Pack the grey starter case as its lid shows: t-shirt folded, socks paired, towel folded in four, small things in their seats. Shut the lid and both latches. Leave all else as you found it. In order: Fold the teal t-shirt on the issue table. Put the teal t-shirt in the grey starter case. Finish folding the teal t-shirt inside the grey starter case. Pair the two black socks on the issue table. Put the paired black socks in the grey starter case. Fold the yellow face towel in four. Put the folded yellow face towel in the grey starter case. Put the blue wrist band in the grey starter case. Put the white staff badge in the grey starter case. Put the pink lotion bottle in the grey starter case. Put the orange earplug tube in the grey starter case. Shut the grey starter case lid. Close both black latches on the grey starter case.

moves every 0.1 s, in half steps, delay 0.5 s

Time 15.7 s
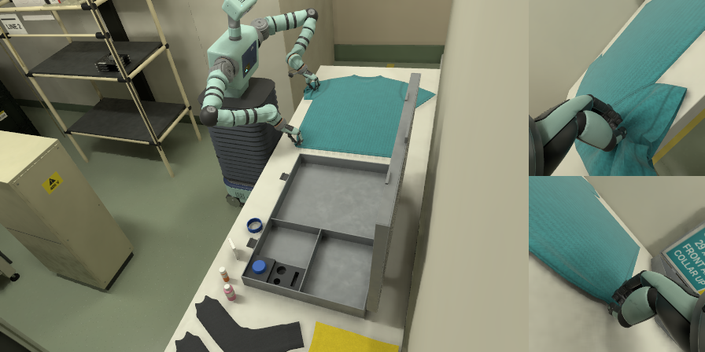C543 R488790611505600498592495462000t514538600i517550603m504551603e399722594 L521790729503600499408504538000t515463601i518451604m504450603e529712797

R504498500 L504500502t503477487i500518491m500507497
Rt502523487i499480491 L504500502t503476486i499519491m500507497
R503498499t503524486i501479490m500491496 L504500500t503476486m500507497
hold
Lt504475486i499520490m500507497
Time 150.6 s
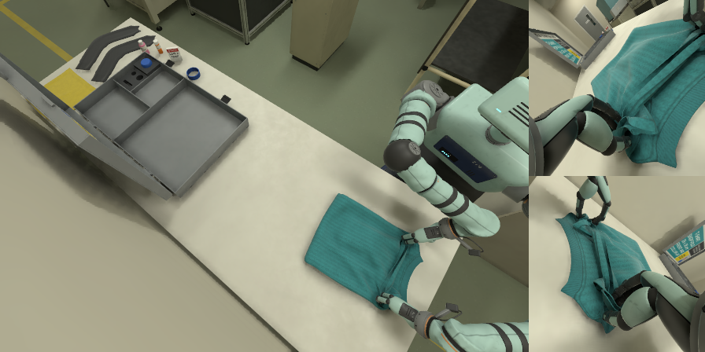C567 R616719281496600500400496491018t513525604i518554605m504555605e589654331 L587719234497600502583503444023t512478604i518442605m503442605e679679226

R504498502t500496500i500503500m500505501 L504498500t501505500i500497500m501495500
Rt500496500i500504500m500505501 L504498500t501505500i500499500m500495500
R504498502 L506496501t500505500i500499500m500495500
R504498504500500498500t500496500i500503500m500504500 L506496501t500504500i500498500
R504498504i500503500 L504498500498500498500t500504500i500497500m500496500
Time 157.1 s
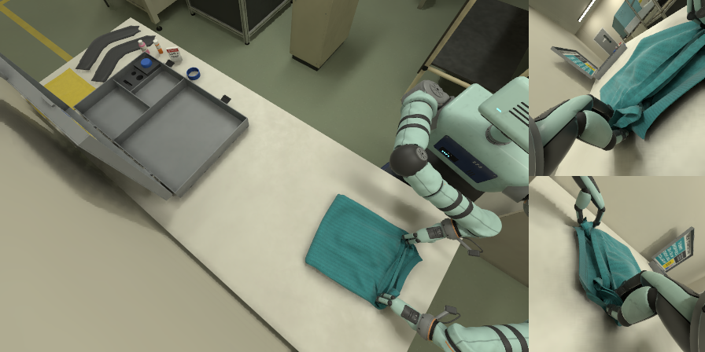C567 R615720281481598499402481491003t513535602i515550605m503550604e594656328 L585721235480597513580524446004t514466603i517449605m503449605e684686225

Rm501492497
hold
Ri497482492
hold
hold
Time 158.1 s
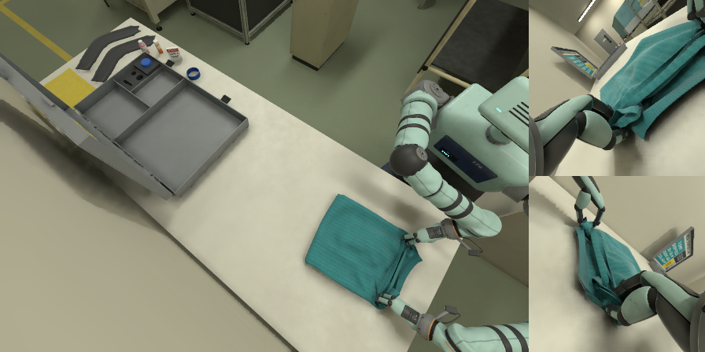C567 R615720281481598499402481491003t515534603i522549605m504550604e594656328 L585721235480597513580524446004t514466603i517449605m503449605e684686225

R493456507499498488500t501524488e482470522 L493456511495498493500
R491458507499500488500e480472524 L491456511497498494500
R489458511499498488500e475478526 L489456511497498494500
R487460513497498486500e469486529 L489458513497498494500e483486508
R485460513497498486500m500490496e467490531 L486460517496496496500e473480507
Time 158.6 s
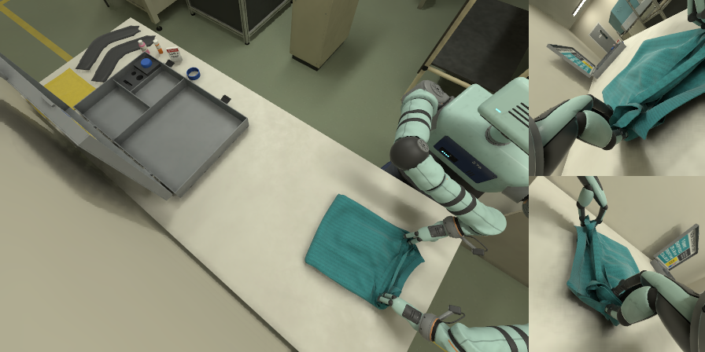C567 R614714281488599499401487491003t516534603i522548605m504551605e592650331 L584713235485598510582518445004t514466603i517449605m503449605e681681225

R485462515497496486500e465498531 L484462517496496496500
R484464517495496487500 L485460515496496496500
R487472515497498490500 L487470515
R491478509499500492500t501525487 L491480511498498498500
R495488506498500496500 L497490506
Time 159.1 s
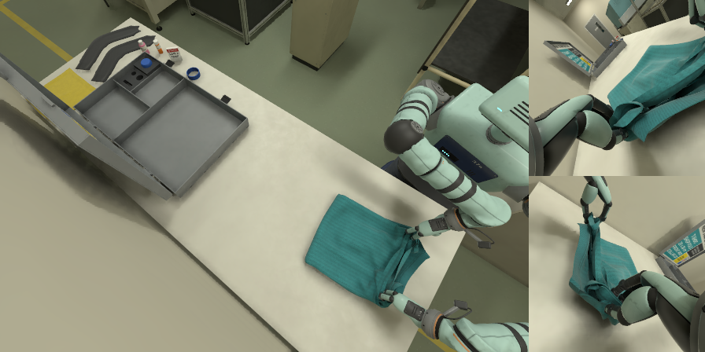C567 R612703284500600497401500490003t515534603i522548605m504551605e586642338 L582703238491599506584511446004t514466603i517450605m503449605e676673227

hold
hold
hold
hold
hold
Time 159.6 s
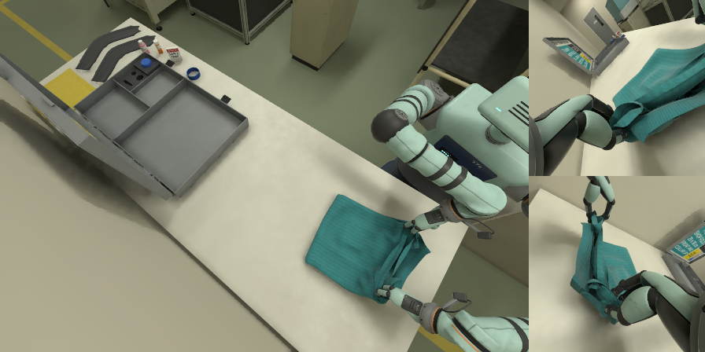C567 R609695286510599494401509488003t515534603i522547605m503550605e578640346 L578695241494600504586507449004t514466603i517450605m503449605e671668228

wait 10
R493484507498498498500 L493482509500498500500
R485468513496498496500 L485466515
R476454520495498493500 L476454520500496500500
R472446523495496493500 L472444523500494502500
R469442525494496495500 L469440525500492502500
R470440523494496495500 L472440523500492502500
R470440523494494497500 L474440522500492502500
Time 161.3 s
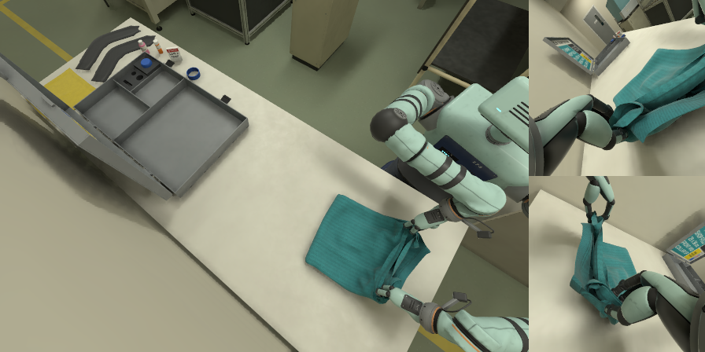C567 R608694287511599493401510487003t515534603i522547605m503550605e577640348 L578694241494600504586507449004t514466603i517450605m503449605e670667229

R468440523496494500500 L474440522500492502500i499518492
R467440525496494504500 L476440522502490504500
R469442525495494506500e492486541 L478440520502490504500
R470442523497494508500e494488538 L478440520501490506500
R470442523497492510500 L476440518503488508500
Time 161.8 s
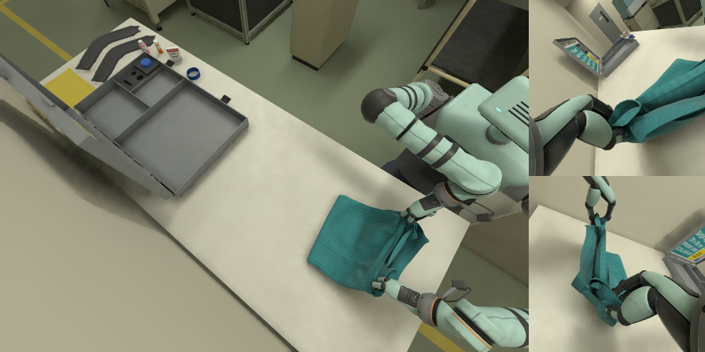C567 R600680292516598489403514483003t515533603i522547605m503550605e571635360 L570680246493600504588508454004t513466603i517450605m503449605e662659234

R470442523495492512500 L478442516503486510500
R470440523495492514500 L484442517503486512500e492474517
R470442523496490516500 L493442513503484512500e501472512
R468444523496490518500 L501442506503480512500
R468448521496490518500 L512448503503478512500
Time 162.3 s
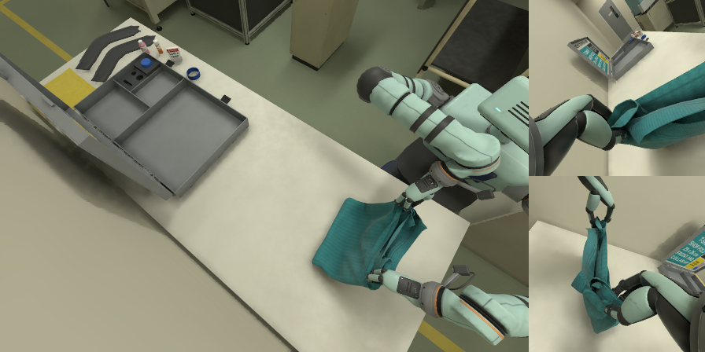C567 R591665298514598486403510476003t515533603i522547605m503550605e569629373 L562664251490599504592511462004t511466603i514450605m503450605e655651240

R468452517496490518500 L522452500501476512500
R469458511498490518500 L530458497501474510500
R471460509498490518500 L535462495501474508500
R473464507498492516500 L535466495501476508500
R475470506498492516500 L536466498499476508500
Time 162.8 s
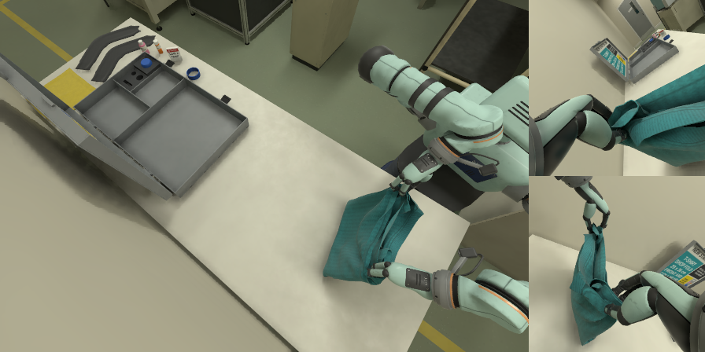C567 R581649304502598482405496468003t516534603i522547605m503550605e571623385 L558649255479598505595521477004t511466603i514450605m503449605e655643244

R476472504498492516500 L536470500499474506500
R478474502499492514500 L534474503499474506500
R480478502499494512500 L536478505499474506500
R482480500499494514500 L537478508500472504500
R482480500499492514500 L537480512500474504500
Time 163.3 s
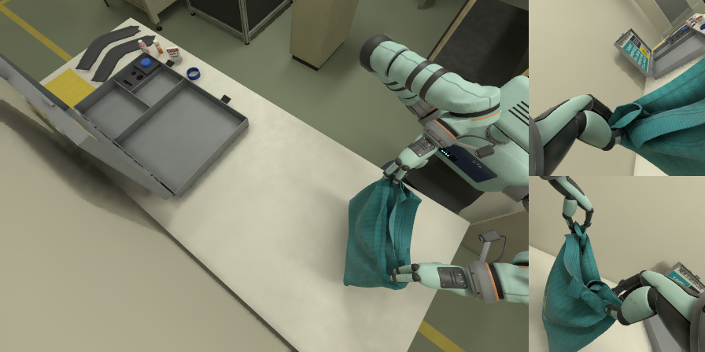C567 R572638307488597480411481459002t516534603i522547605m503550605e572622392 L565638253469595500595531500004t510466603i514450605m503449605e665637241

R482480500499492512500i494483492 L539480516498474504500
R484482496499494512500 L540484518498474504500t507476488
R484486496499494510500 L540484520498474504500e521472516
R486488495499494510500 L542486524498472504500
R489490493499494510500 L542490524498474502500
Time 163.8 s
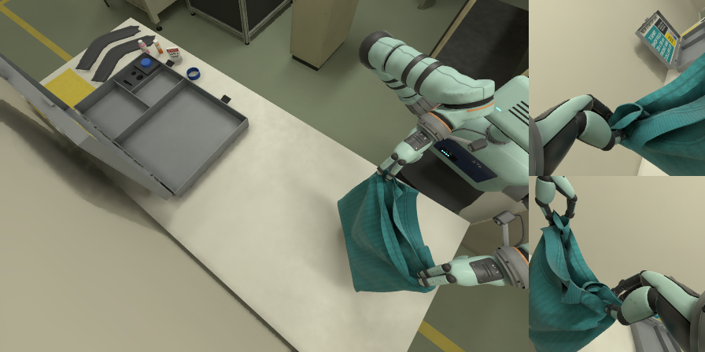C567 R565632307477595478417469453002t516534603i522547605m503550605e572622395 L574632253465593491590537524004t509466603i514450604m503449605e675631240

R493492493499494508500 L534492521500480502500
R494496495 L525494514500486500500
L513496507500492500500
R500496500500500502500
L502498502
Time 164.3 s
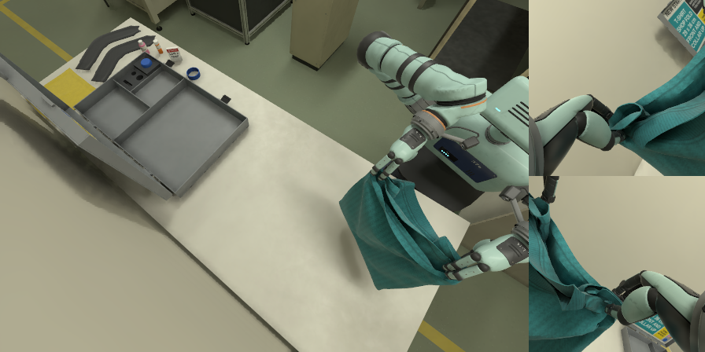C567 R560629306470592476423462449002t515534603i521548605m503550605e571623396 L584629257464591481580541543004t508466603i514451604m503449605e682624244

L504498502498500498500
hold
L502496502500500500500
hold
L502496500
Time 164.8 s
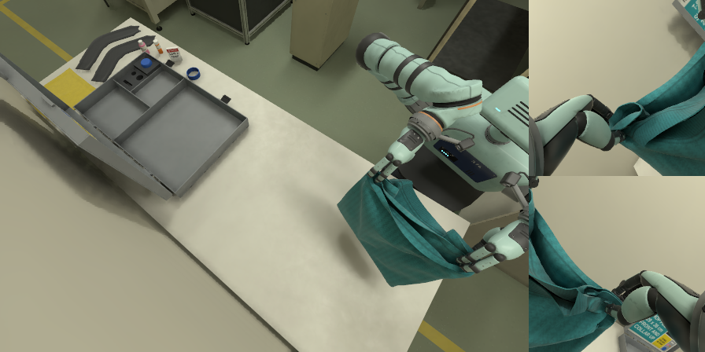C567 R558628304466591475427458446002t515534603i520548605m503550605e570624396 L590628260465590475573543554004t508466603i514451604m503449605e684620246

R504498502
hold
hold
hold
hold
hold
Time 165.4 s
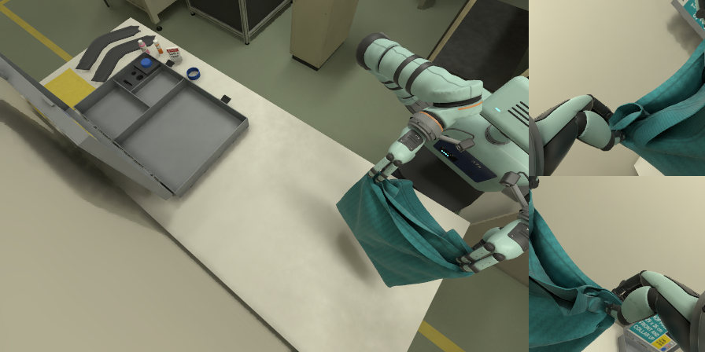C567 R558628304466591475427458446002t515534603i520548605m503550605e570624396 L590628260466591475573542553004t508466603i514451604m503449605e684620246

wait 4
B500497501
B500492501
B501487502
B502482503
B502478504
B501473504
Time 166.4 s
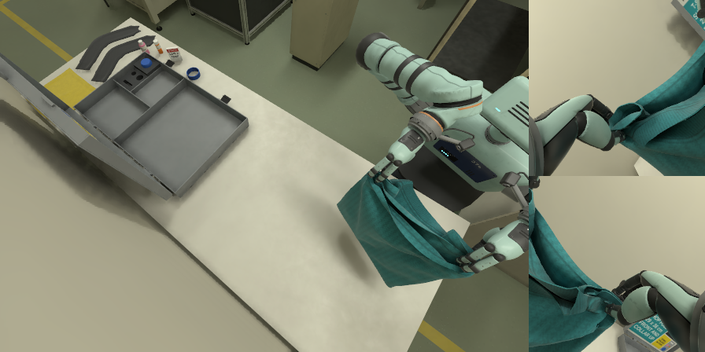C567 R558628304466591475427458446002t515534603i520548605m503550605e570624396 L590628260466591475573542553004t508466603i514451604m503449605e684620246

B502468505
B502464506
B502460506
B503456507
R500496504 B504452508
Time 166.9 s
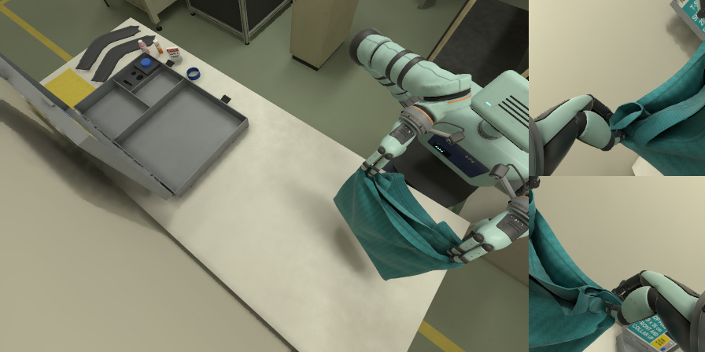C567 R554628308466591475427458446002t515534603i520548605m503550605e565624401 L587628264466591475573542554004t508466603i514451604m503449605e680620252

B504448508
B504445509
B504442509
B504438510
B504436510
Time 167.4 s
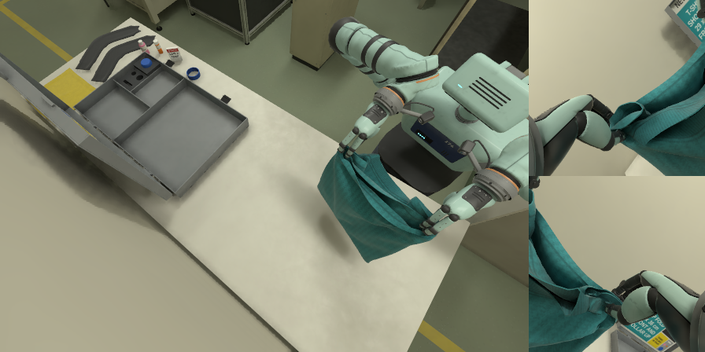C567 R542628322467591474429458444002t515534603i520548605m503550605e551624414 L575628279467591474571542556004t508466603i514451604m503449605e669620268

B505434510
B505433511
B505431511
B505429511
B505428512
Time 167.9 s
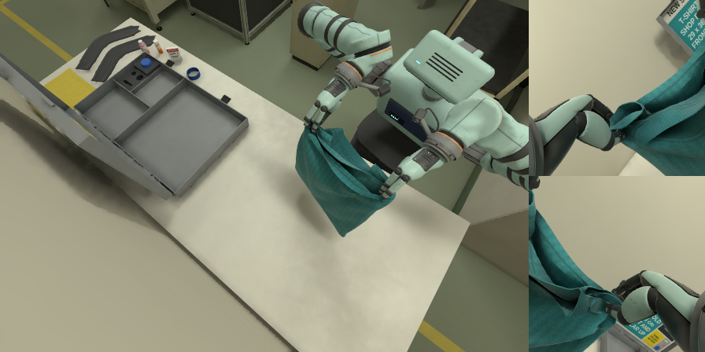C567 R525628338467591473431458442002t515534603i520548605m503550605e529623433 L560628296467591473570542558004t508466603i514451604m503449605e652620291

B505427512
B505427512
B505427512
B505427511
B506428511
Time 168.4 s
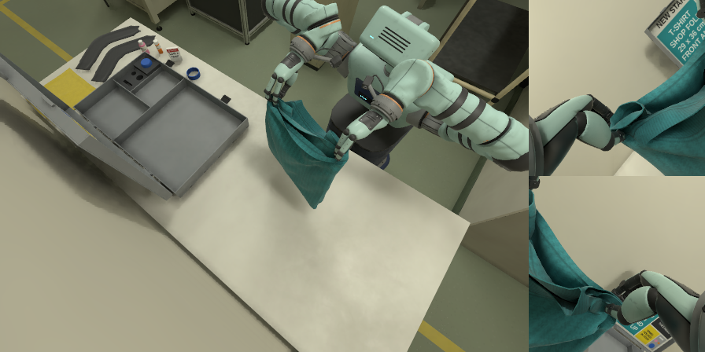C567 R499628362469591472433458439002t515534603i520548605m503550605e501624455 L536628322469591471567542561004t508466603i514451604m503448605e630620318

B506429512
B505430511
B504431511
B505433511
B505436510
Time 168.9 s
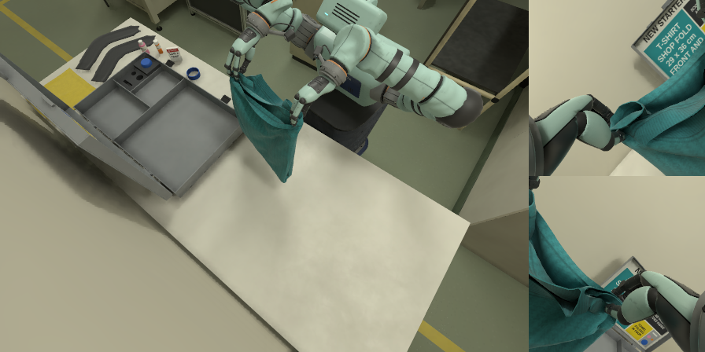C567 R473628385470591470436458436002t515534603i520548605m503549605e471624477 L511628346470591470564542564004t508466603i514451604m503448605e606620347

B504438510
B504441510
B504445509
B504447508
B503451508
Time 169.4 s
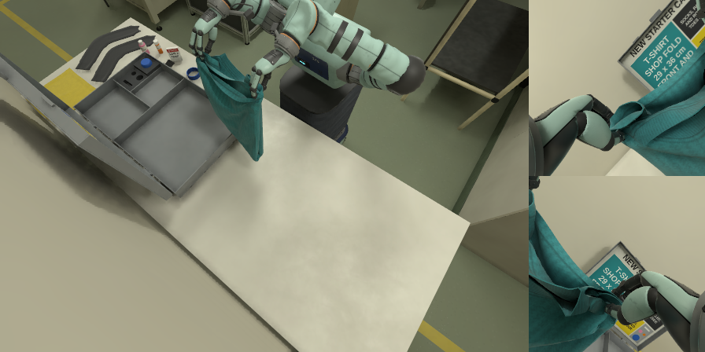C567 R447628405472591469439458433002t515534603i520548605m503549605e440624496 L487628368472591469561542567004t507466603i514451604m503448605e582620372

B503455507
B503459506
Lm500511496 B502463506
B502467506
Li503517493m501511495 B502471505
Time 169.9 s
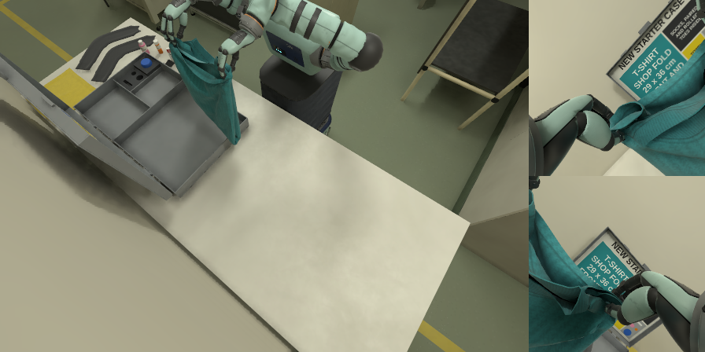C567 R426628419473591468441458431002t516534603i520548605m503549605e415624512 L468628383473591468559542569004t507466603i514451604m503448605e560620393

Lt509475488 B502476504
B501481503
Lm500512495 B501486502
Lt507474487 B501491501
hold
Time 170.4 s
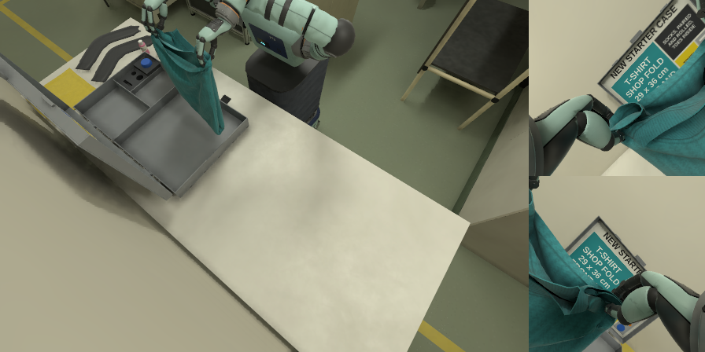C567 R409628431474591467443458429002t516534603i520548605m503549605e397624522 L451628396474591467557542570004t507466603i514451604m503449606e546620406

hold
hold
hold
hold
hold
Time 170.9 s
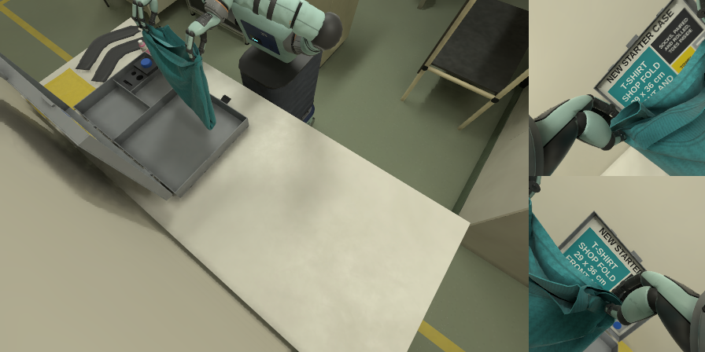C567 R402628435474591467444458429002t516534603i520548605m503549605e389623526 L444628401474591467556542571002t509466603i523455604m504448606e539620412

hold
hold
hold
hold
hold
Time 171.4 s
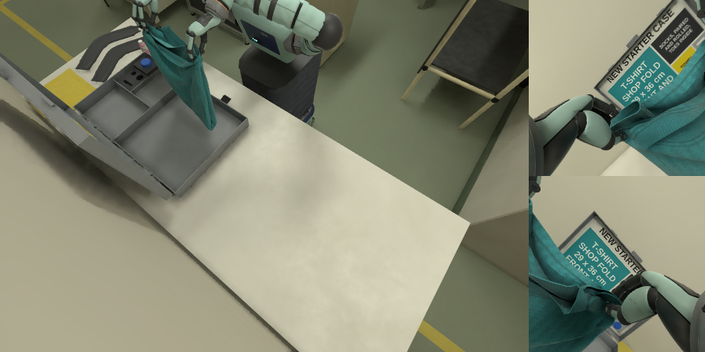C567 R402628435474591467444458429002t516534603i520548605m503549605e389624526 L445628401474591467556542571002t509466603i523456604m504448606e539620412

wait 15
R507508511 L507508511
R510520519502500498500 L510520519502500498500
R514530525507502495500 L514532523507502495500
R515540528509502493500 L516542526509502493500
R514548523509500493500 L514548523509500493500
R510552517509500491500 L510552517511500491500
R509554511513500491500 L507554513513500491500
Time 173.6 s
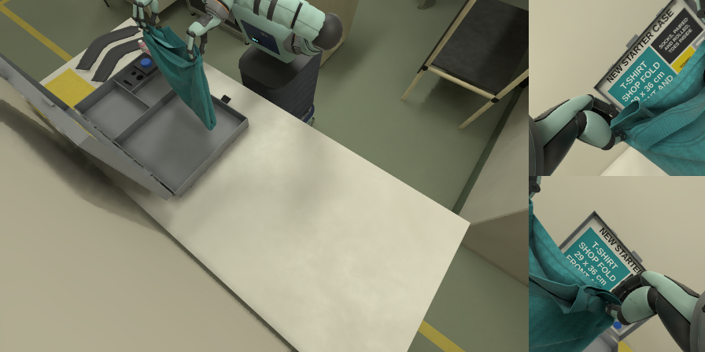C567 R402629436474591467444458429002t516534603i520548605m503549605e389624527 L445629401474591467556542571002t509466603i523456604m504448606e539620412

R505554507515500491500 L505554507513500489500
R498552498513500489500 L498550496513500489500
R489546485513500489500 L489546485513500489500
R478538474511500491500t501525487 L478538474511502491500t507473487
R471530465509500493500 L471530465509500493500
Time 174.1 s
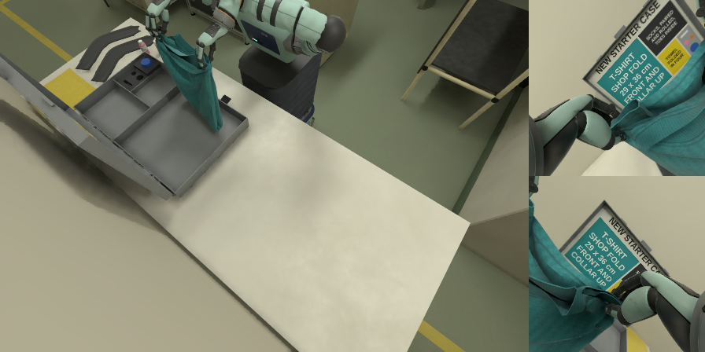C567 R406642442479594473441466427002t516534603i520548605m503549605e386627529 L448642407479594474559534574002t509466603i523456604m504448606e541622411

R469530463509500493500 L469530463509500495500m500513494
R471532463509500493500 L471532463509500495500t507473486
R473534465507500495500 L473534465509500495500
R473536467507500495500 L475536467507500495500
R473538467507500495500 L475538467507500495500
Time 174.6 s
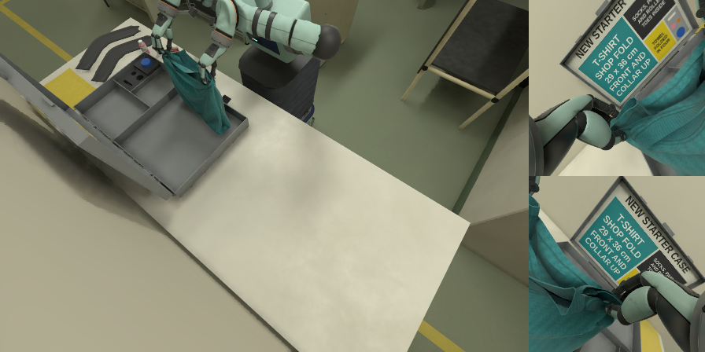C567 R404656439488598485439481423002t516534603i520548605m503549605e383631526 L446656405489598485562519576002t509467603i522456604m504448606e538626408

R475538467507500495500 L475538467507500495500
R475540469505500494500i496482492 L475538467504500496500
R477538472504500496500 L477538470504500496500
R482528478504500498500 L482530478504500498500
R489518485502500498500i497482491 L489518487502500500500
